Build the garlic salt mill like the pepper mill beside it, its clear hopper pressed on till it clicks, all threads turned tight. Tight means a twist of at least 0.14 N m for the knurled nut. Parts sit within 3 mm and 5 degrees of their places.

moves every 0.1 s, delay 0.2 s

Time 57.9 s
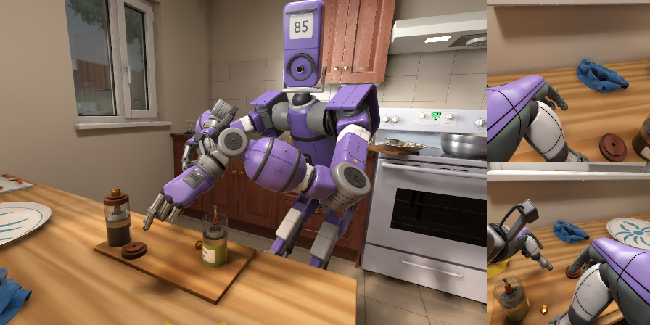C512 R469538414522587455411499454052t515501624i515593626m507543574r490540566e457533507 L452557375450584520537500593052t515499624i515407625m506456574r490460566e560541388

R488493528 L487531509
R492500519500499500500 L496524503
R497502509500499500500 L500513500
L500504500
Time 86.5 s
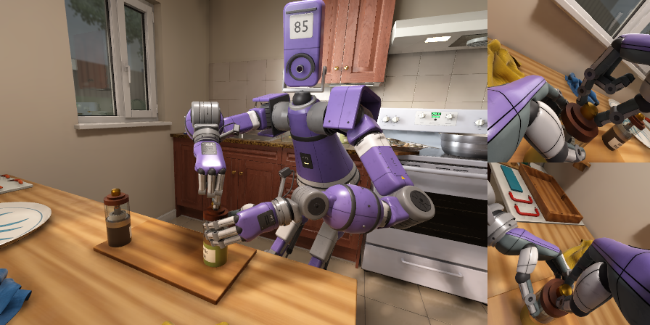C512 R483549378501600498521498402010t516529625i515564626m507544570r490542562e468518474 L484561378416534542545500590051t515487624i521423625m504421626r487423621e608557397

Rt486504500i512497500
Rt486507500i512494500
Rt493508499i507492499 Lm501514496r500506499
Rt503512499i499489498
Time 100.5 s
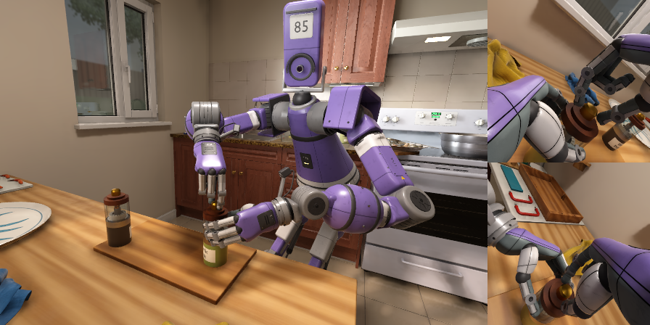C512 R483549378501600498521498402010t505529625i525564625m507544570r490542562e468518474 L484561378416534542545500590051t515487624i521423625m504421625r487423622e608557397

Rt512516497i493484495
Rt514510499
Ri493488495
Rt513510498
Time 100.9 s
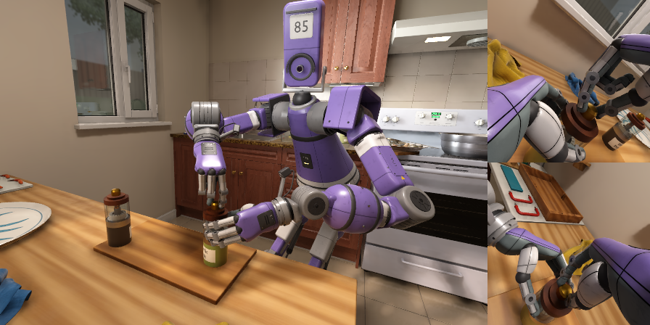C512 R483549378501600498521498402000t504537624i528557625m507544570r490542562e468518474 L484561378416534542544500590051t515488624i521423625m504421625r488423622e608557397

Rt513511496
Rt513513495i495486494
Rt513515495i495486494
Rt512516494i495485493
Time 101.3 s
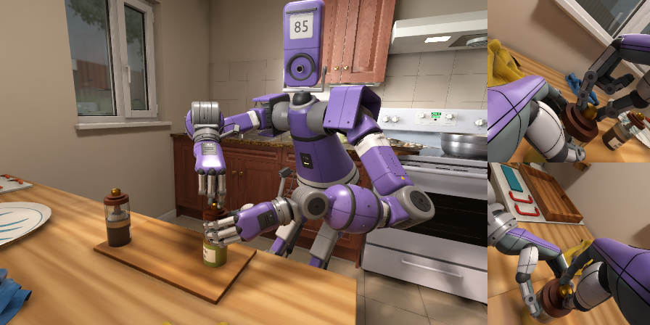C512 R483549378501600498521498402003t508534625i524560626m507544570r490542562e468518474 L484561378416534542545500590051t515488624i521423625m504421625r488423622e608557397

Rt511517494
Ri499483494
Rt504500500i498500500
Rt502497500i498503500
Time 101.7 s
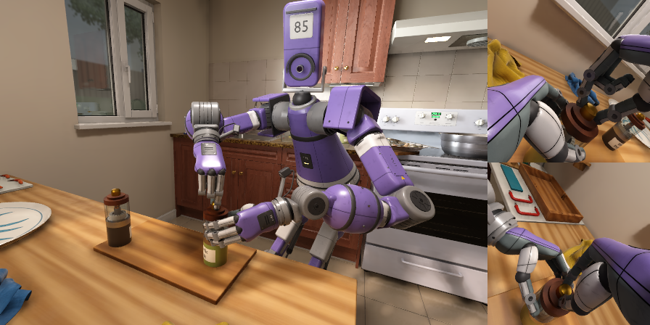C512 R483549378500600498521498402006t514532625i517562625m507544570r490542562e468518474 L484561378416534542545500590051t515488624i521423625m504421625r488423622e608557397

Rt502495500i499504500
Rt499496499i501503499
Rt493499499i507501499
Rt487503500i512497500
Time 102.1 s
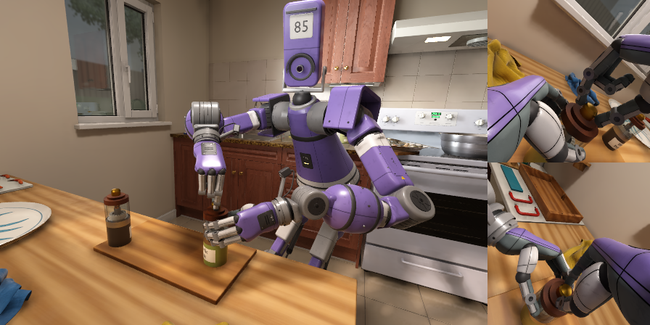C512 R483549378501600498521498402011t517528625i515566626m507544570r490542562e468518474 L484561378416534542545500590051t515487624i521423625m504421625r488423622e608557397

Rt486506500i513494500
Rt491508500i508493500
Rt501511499i500490498
Rt510515498i494485496
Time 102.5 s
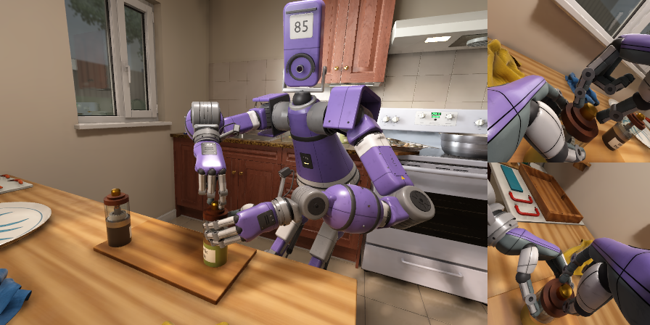C512 R483549378501600498521498402006t502532624i529561625m507544570r490542562e468518474 L484561378416534542544500590051t515488624i521423625m504421625r488423622e608557397

Rt512516497i492484495
Rt514510499i494488496
Rt514510498i494488495
Rt514511497
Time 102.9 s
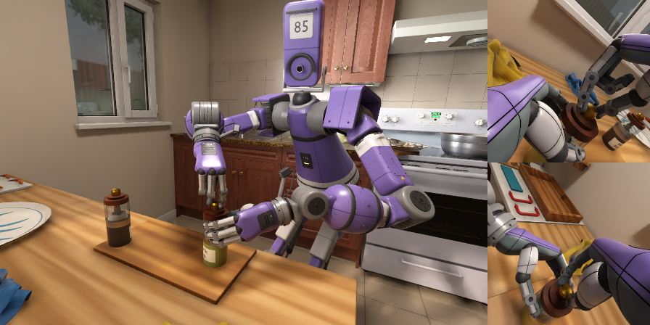C512 R483549378501600498521498402000t504536625i526558626m507544570r490542562e468518474 L484561378416534542544500590051t515488624i521423625m504421625r488423622e608557397

Rt513513496i494487494
Rt512514495
Rt512516494i495485493
Ri496484494
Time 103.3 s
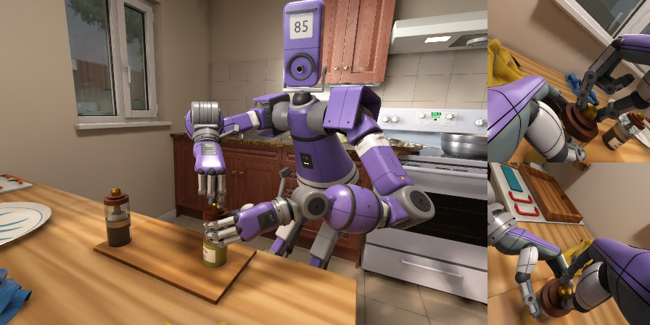C512 R483549378501600498521498402005t510533625i522561626m507544570r490542562e468518474 L484561378416534542545500590051t515488624i521423625m504421625r488423622e608557397

Rt509518493
hold
Rt501498499i499501500
Rt500495500i500504500
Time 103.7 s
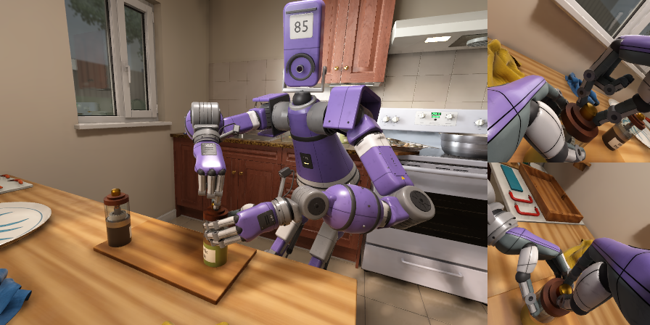C512 R483549378501600498521498402006t517532625i516562626m507544570r490542562e468518474 L484561378416534542545500590051t515488624i521423625m504421625r488423622e608557397

Rt499495500
Rt494497500i504503500
Rt488501500i509499500
R500501500t485505500i513495500
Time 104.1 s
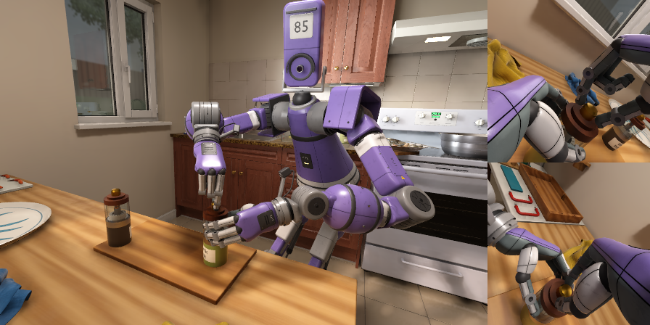C512 R483549378501600498521498402012t517528625i516566626m507544570r490542562e468518474 L484561378416534542545500590051t515487624i521423625m504421625r488423622e608557397

Rt489508500i511493500
Rt497510500i503491499
Rt507514499i496487497
Rt512516497i492484494
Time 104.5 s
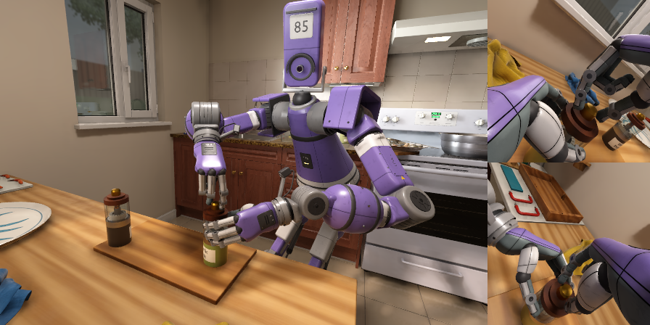C512 R483549378501600498521498402003t501534625i529560626m507544570r490542562e468518474 L484561378416534542544500590051t515488624i521423625m504421625r488423622e608557397

Rt514510498i494488495
hold
Rt514510497i495488495
Rt513512496
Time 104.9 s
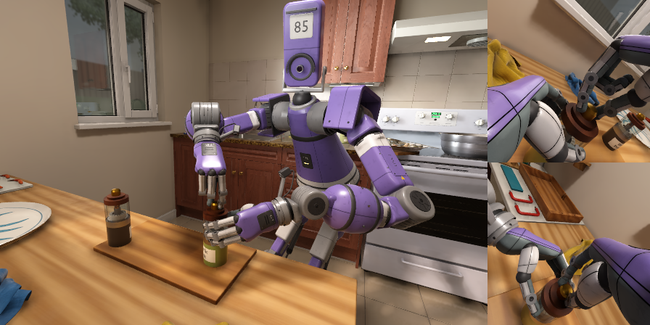C512 R483549378501600498521498402000t505536625i526558625m507544570r490542562e468518474 L484561378416534542544500590051t515488624i521423625m504421625r488423622e608557397

Rt513513495i494486494
Rt512515495
Rt511516494i495485494
Rt510517494
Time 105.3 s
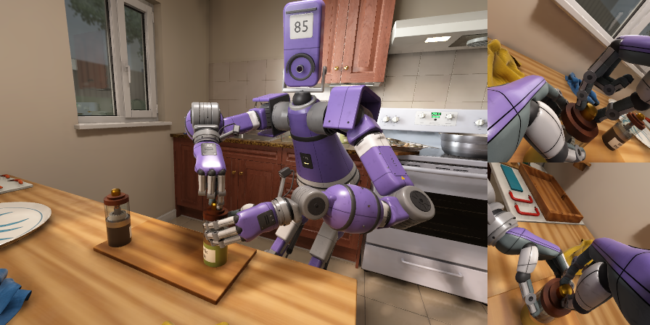C512 R483549378501600498521498402005t510533625i521560626m507544570r490542562e468518474 L484561378416534542545500590051t515488624i521423625m504421625r488423622e608557397

hold
Rt503500500i498501500
Rt503497500i499504500
Rt502496500i499505500
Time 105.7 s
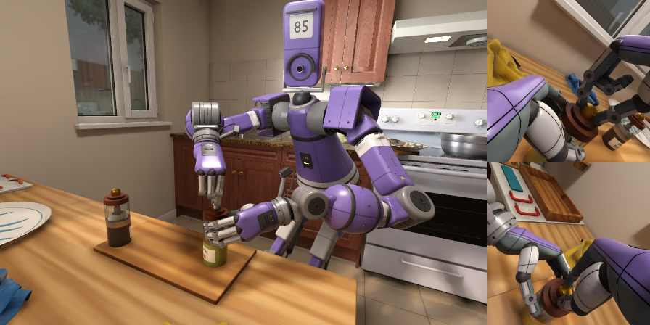C512 R483549378501600498521498402007t515531625i516562626m507544570r490542562e468518474 L484561378416534542545500590051t515488624i521423625m504421625r488423622e608557397

Rt498497499i502503499
Rt491499499i507501499
Rt486504500i512497500
Rt486507500i513494500
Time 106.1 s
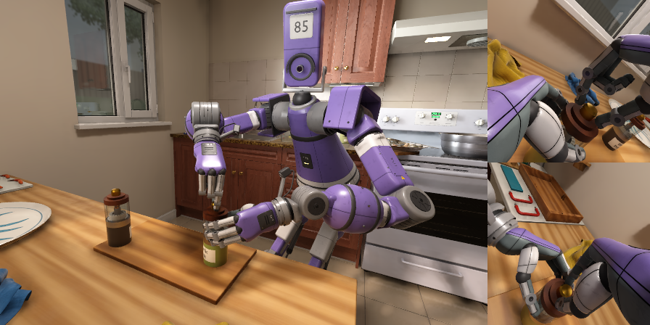C512 R483549378501600498521498402013t513527624i518566625m507544570r490542562e468518474 L484561378416534542545500590051t515488624i521423625m504421625r488423622e608557397

Rt493508500i507492500
Rt503512499i499489498
Rt511515498i493485496
Rt512515497i492484495
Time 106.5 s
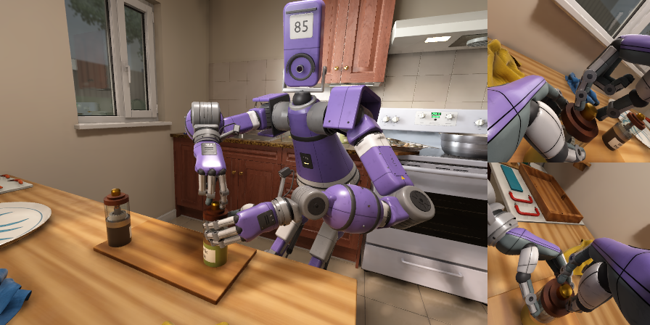C512 R483549378501600498521498402001t502536624i529558625m507544570r490542562e468518474 L484561378416534542545500590051t515488624i521423625m504421625r488423622e608557397

Rt513510498i494488496
Rt514510498i495488495
Rt514511497i495488494
Rt513513496i495487494 Lt504456487r500507498
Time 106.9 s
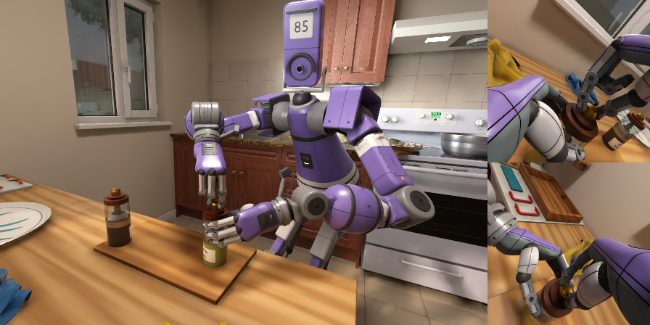C512 R483549378501600498521498402000t504536625i525558626m507544570r490542562e468518474 L484561378416534542544500590051t515488624i521423625m504421625r488423622e608557397

Rt513514495i495486494
Rt512516494i496485494
Ri497484494
Rt510518494
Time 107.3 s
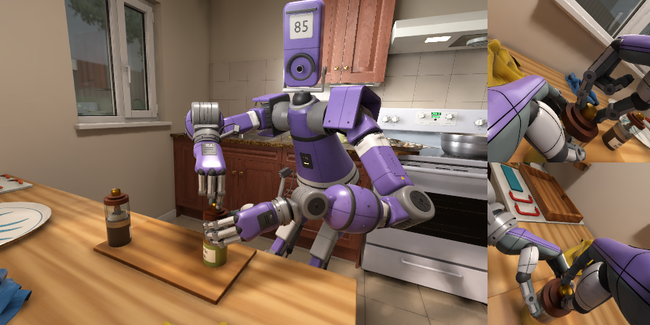C512 R483549378501600498521498402005t510533625i521561626m507544570r490542562e468518474 L484561378416534542545500590051t515488624i521423625m504421625r487423621e608557397

hold
Rt503498500i499502500
Rt502495500i499505500
Rt500495499
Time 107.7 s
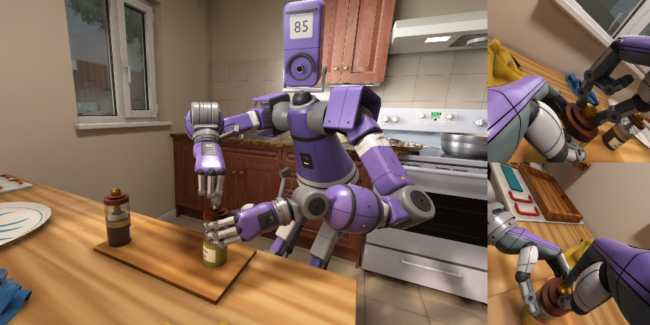C512 R483549378500600498521498402006t516532625i516562626m507544570r490542562e468518474 L484561378416534542545500590051t515488624i521423625m504421625r487423621e608557397

Rt494498499i505502499
Rt488502499i511498499
Rt485506500i513494500
Rt490507500i509493500
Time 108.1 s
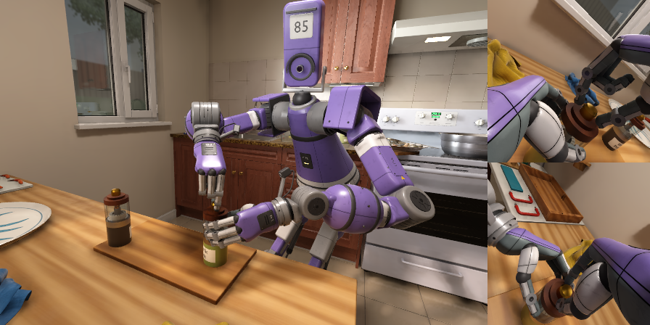C512 R483549378501600498521498402012t511528624i520566625m507544570r490542562e468518474 L484561378416534542545500590051t515488624i521423625m504421625r487423621e608557397

Rt499510500i502490499
Rt508514498i495486496
Rt512516497i492484494
Rt514510499i494488496
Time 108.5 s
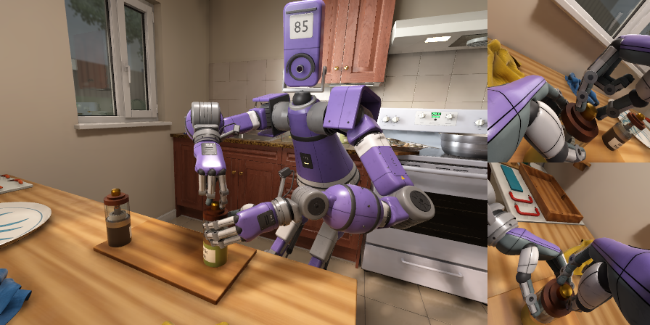C512 R483549378501600498521498402000t502536624i529558625m507544570r490542562e468518474 L484561378416534542545500590051t515488624i521423625m504421625r487423621e608557397

Rt514510499i494488496
Rt514511497i495488495
Rt513512496i494486494
Rt512514495
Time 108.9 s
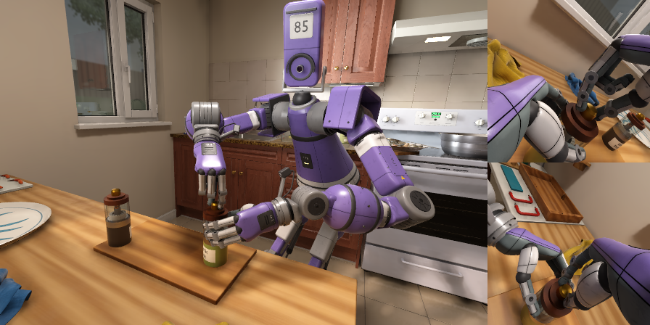C512 R483549378501600498521498402002t506535625i525559626m507544570r490542562e468518474 L484561378416534542545500590051t515488624i521423625m504421625r487423621e608557397

Rt512516494i496485494
Ri497484494
hold
Rt507518494i499483494
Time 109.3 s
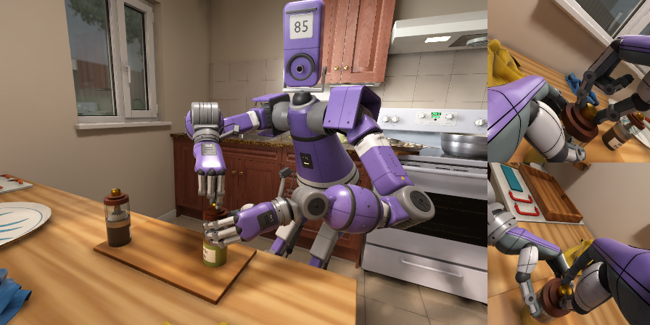C512 R483549378501600498521498402006t513532625i519562626m507544570r490542562e468518474 L484561378416534542545500590051t515488624i521423625m504421625r487423621e608557397

Rt502499499i498501499
Rt501496499i498504499
Rt500495499i499505499
Rt496497500i502503500
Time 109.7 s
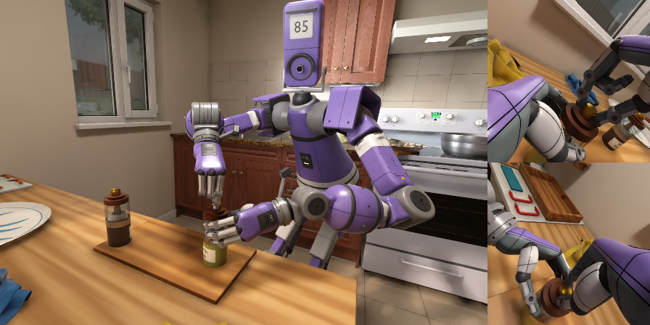C512 R483549378501600498521498402008t516531625i516563626m507544570r490542562e468518474 L484561378416534542545500590051t515488624i521423625m504421625r487423621e608557397

Rt490500500i509500500
Rt486505500i513496500
Rt487507500i512493500
Rt495509500i505492500 Lt502456487r500506499
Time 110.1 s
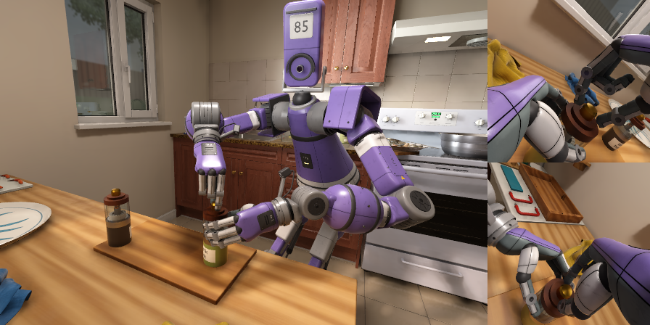C512 R483549378501600498521498402013t510527624i521566625m507544570r490542562e468518474 L484561378416534542545500590051t515488624i521423625m504421625r487423621e608557397

Rt505513499i497488498
Rt512516497i493484495
Rt515510499i494487496
Rt514509498
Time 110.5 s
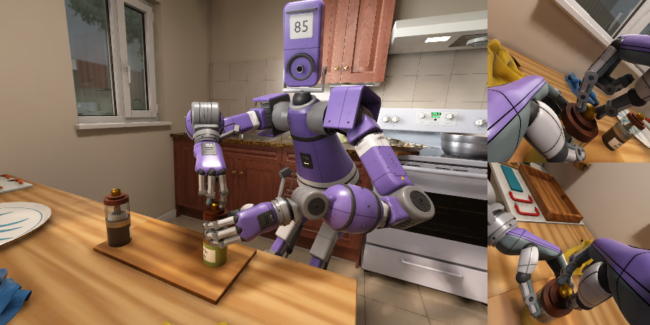C512 R483549378501600498521498402000t503537624i527558625m507544570r490542562e468518474 L484561378416534542544500590051t515488624i521423625m504421625r487423621e608557397

Rt514510498i494488495
Rt513511496
Rt512513495i493486493
Rt512514494
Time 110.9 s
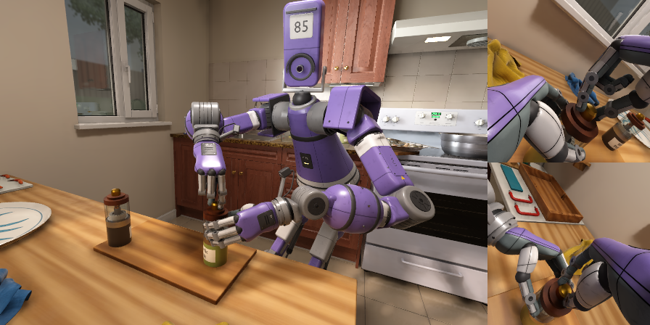C512 R483549378501600498521498402002t507535625i525559626m507544570r490542562e468518474 L484561378416534542545500590051t515488624i521423625m504421625r487423621e608557397

Rt511516494i495485493
Rt510517494i497484494
Rt509518494
Rt504500500i499501500
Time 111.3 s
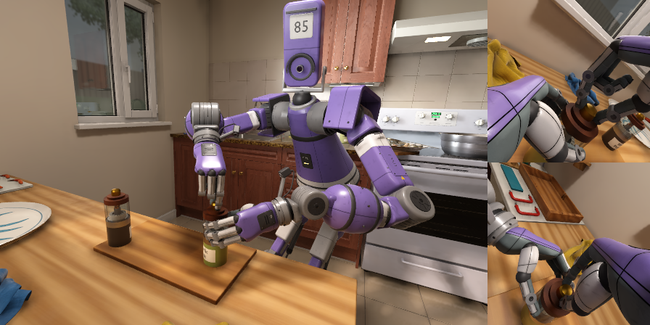C512 R483549378501600498521498402006t512532624i518561625m507544570r490542562e468518474 L484561378416534542545500590051t515488624i521423625m504421625r487423621e608557397

Rt502497500i500503500
Rt501495500i499505500
Rt499497500i501503500
Rt492499500i506501500
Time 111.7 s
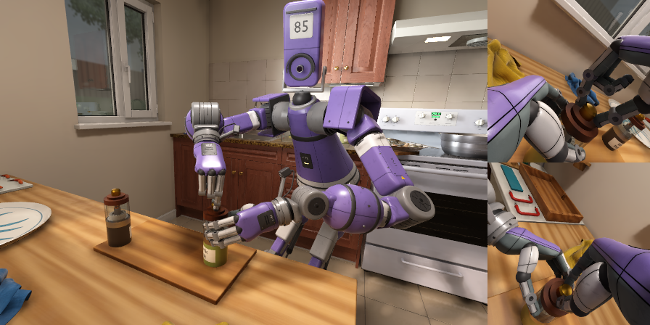C512 R483549378501600498521498402011t516529625i515565626m507544570r490542562e468518474 L484561378416534542545500590051t515488624i521423625m504421625r487423621e608557397

Rt487503500i512497500
Rt486506500i513494500
Rt492508499i508493499
Rt501511499i500490498
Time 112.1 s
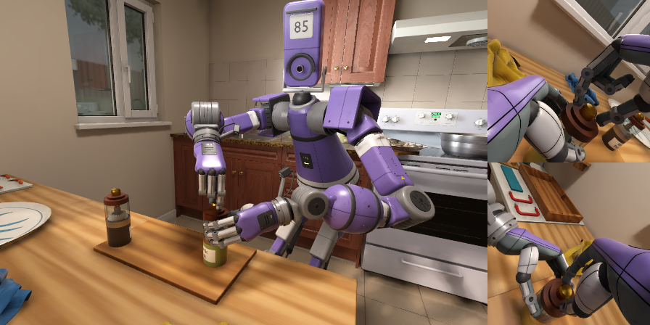C512 R483549378501600498521498402011t507529625i524565626m507544570r490542562e468518474 L484561378416534542545500590051t515488624i521423625m504421625r487423621e608557397

Rt510515498i494485496
Rt512516497i492484495
Rt513510498i494488496
Rt514510498
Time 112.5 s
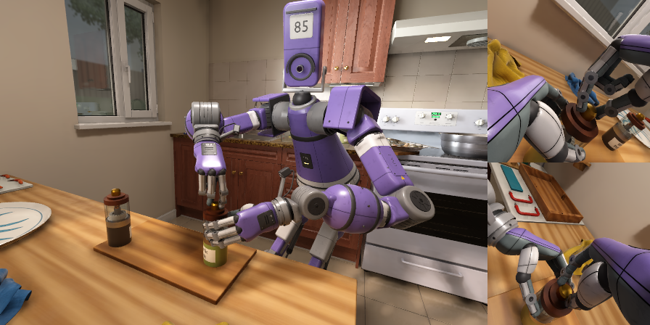C512 R483549378501600498521498402000t504537625i527558626m507544570r490542562e468518474 L484561378416534542545500590051t515488624i521423625m504421625r487423621e608557397

Rt514511497i496488495
Rt513513496i495487494
Rt513514495
Ri495485493
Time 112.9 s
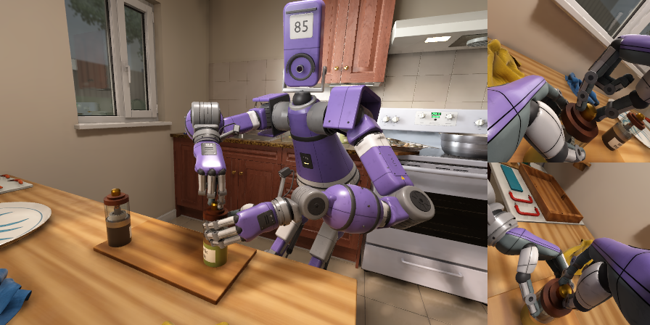C512 R483549378501600498521498402002t507534625i525559626m507544570r490542562e468518474 L484561378416534542545500590051t515488624i521423625m504421625r487423621e608557397

Rt512516494i496484494
Rt511517494
hold
Rt503498500i498501500
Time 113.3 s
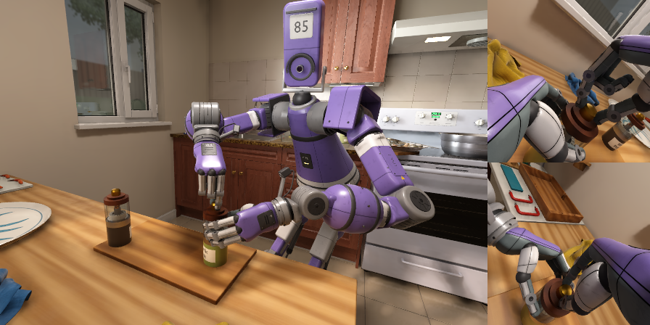C512 R483549378501600498521498402006t513532625i518562626m507544570r490542562e468518474 L484561378416534542545500590051t515488624i521423625m504421625r487423621e608557397

Rt501495500i498504500
Rt500495499
Rt495497499i504502499
Rt489501500i510499500
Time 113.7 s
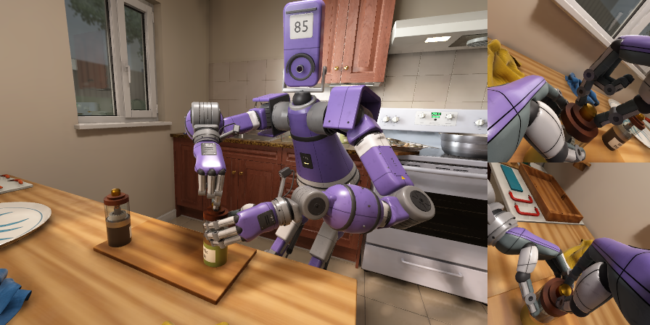C512 R483549378501600498521498402012t516528625i515565626m507544570r490542562e468518474 L484561378416534542545500590051t515488624i521423625m504421625r487423621e608557397

Rt485505500i513495500
Rt489508500i511493500
Rt497510500i504491499
Rt507514499i496487497
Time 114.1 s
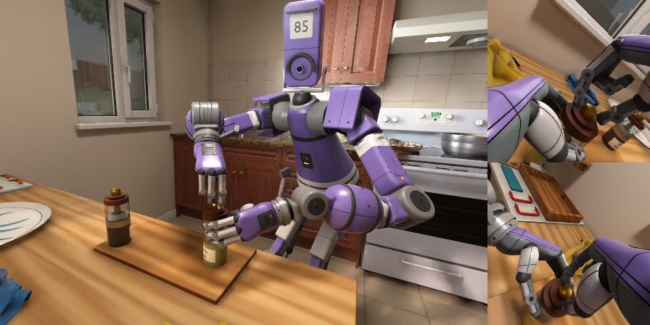C512 R483549378501600498521498402009t504530625i526563626m507544570r490542562e468518474 L484561378416534542545500590051t515488624i521423625m504421625r487423621e608557397

Rt512516497i492484494
Rt514510498i493488495
hold
Rt514511498i495488495
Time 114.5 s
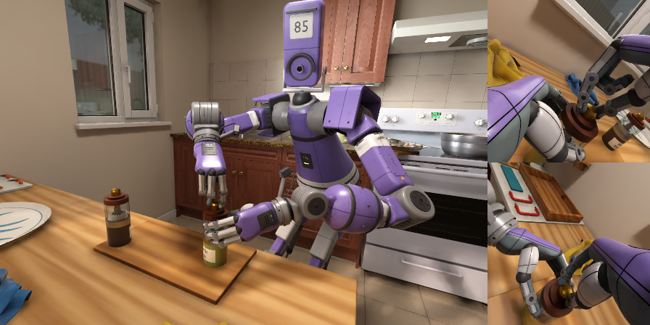C512 R483549378501600498521498402000t504537624i526558626m507544570r490542562e468518474 L484561378416534542545500590051t515488624i521423625m504421625r487423621e608557397

Rt513513496i495487494
Rt512514495i495486494
Rt511515494i495485493
Rt510517494i496484494
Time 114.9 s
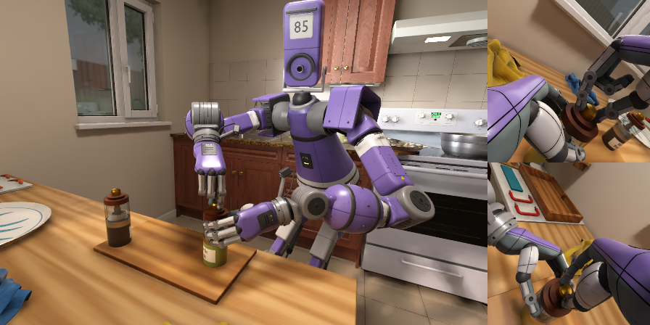C512 R483549378501600498521498402004t509533625i523561626m507544570r490542562e468518474 L484561378416534542545500590051t515488624i521423625m504421625r487423621e608557397

hold
Rt508518493
Rt502499499i498500500
Rt501496500i498503500
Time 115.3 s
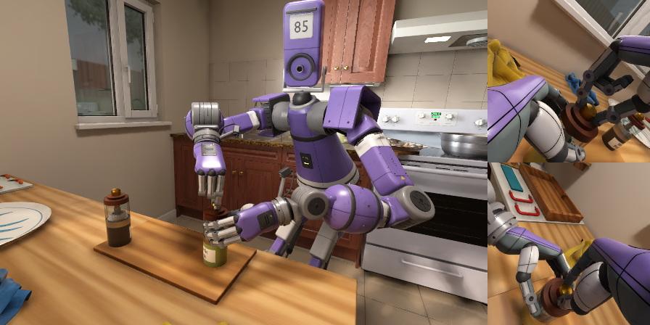C512 R483549378501600498521498402006t516532625i516562626m507544570r490542562e468518474 L484561378416534542545500590051t515488624i521423625m504421625r487423621e608557397

Rt500495500i499504500
Rt497497500i502503500
Rt491500500i508501500
Rt486504500i512497500
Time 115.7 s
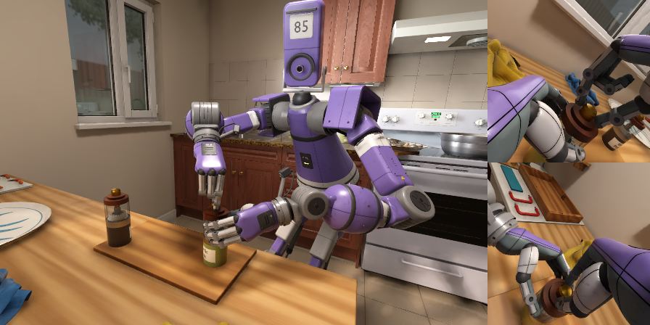C512 R483549378501600498521498402012t516527625i515566626m507544570r490542562e468518474 L484561378416534542545500590051t515488624i521423625m504421625r487423621e608557397

Rt486507500i512494500
Rt493508499i506492499
Rt503512499i499489498
Rt511515497i494485495
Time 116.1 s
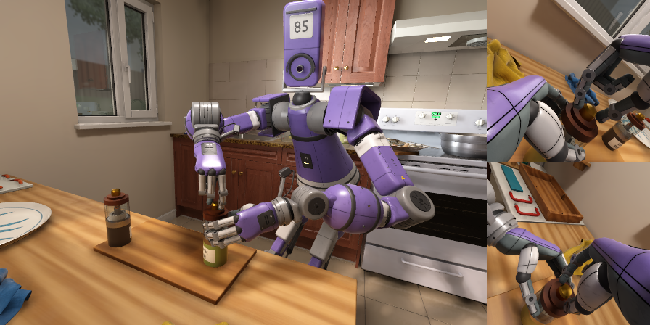C512 R483549378501600498521498402007t502531625i528562626m507544570r490542562e468518474 L484561378416534542545500590051t515488624i521423625m504421625r487423621e608557397

Rt512515497i493484494
Rt514510498i494488495
Ri494488495
Rt514510497
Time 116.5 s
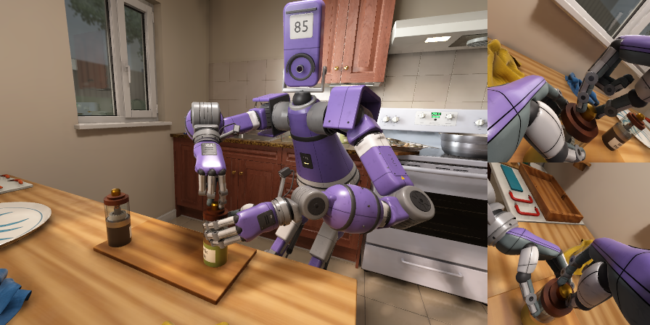C512 R483549378501600498521498402000t504537624i527558625m507544570r490542562e468518474 L484561378416534542545500590051t515488624i521423625m504421625r487423621e608557397

Rt513512496i494486494
Rt513514495
Rt513515494i495485493
Ri496484494
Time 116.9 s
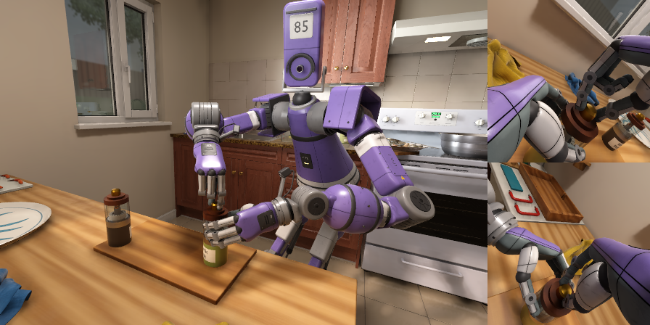C512 R483549378501600498521498402003t508534625i523560626m507544570r490542562e468518474 L484561378416534542545500590051t515488624i521423625m504421625r487423621e608557397

Rt510518494
Rt508518494
Rt502498500i499502500
Rt501495500i499505500
